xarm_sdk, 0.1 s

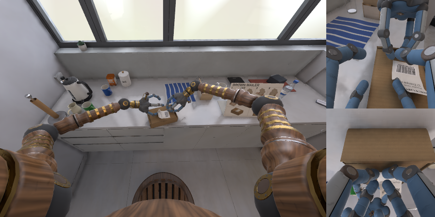R 686 -55 93, -20 65 -73, -83 29 48, 16, tips 0 -17 178, 18 -1 178, 0 18 179, -18 -1 179. L 698 37 126, 33 -83 -44, -52 -55 65, 84, tips 0 52 179, 52 0 179, 0 -52 179, -51 0 179. Base. Head 0 52. Camera 111 1 828, 62 0 -79, 0 -100 0
right.set_servo_cartesian([685.8, -55.5, 93.0, 146.9, 28.8, -126.8])
right.set_gripper_position(68)
right.move_thumb(0.0, -16.9, 177.8)
right.move_index(18.2, -0.7, 178.1)
right.move_middle(-0.1, 18.3, 178.9)
right.move_ring(-18.4, -0.6, 179.0)
left.set_servo_cartesian([698.1, 36.9, 125.6, 124.2, -37.8, -0.9])
left.set_gripper_position(365)
left.move_thumb(0.0, 51.6, 178.7)
left.move_index(51.6, 0.2, 179.0)
left.move_middle(-0.3, -51.8, 178.7)
left.move_ring(-51.3, 0.2, 179.1)
base.move(0.0, 0.0, 0.0)
head.move(0.0, 51.6)

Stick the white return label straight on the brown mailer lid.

right.set_servo_cartesian([685.6, -55.6, 87.7, 147.0, 28.6, -126.8])
right.set_gripper_position(134)
right.move_thumb(0.0, -32.5, 184.3)
right.move_index(24.1, -2.7, 181.1)
right.move_middle(-0.1, 18.3, 179.1)
right.move_ring(-18.8, -0.5, 179.2)
left.set_servo_cartesian([698.6, 36.9, 125.6, 124.2, -37.8, -1.0])
left.set_gripper_position(366)
left.move_thumb(0.0, 51.9, 178.7)
left.move_index(51.7, 0.2, 178.9)
left.move_middle(-0.3, -52.0, 178.6)
left.move_ring(-50.9, 0.1, 179.2)
base.move(0.0, 0.1, 0.0)
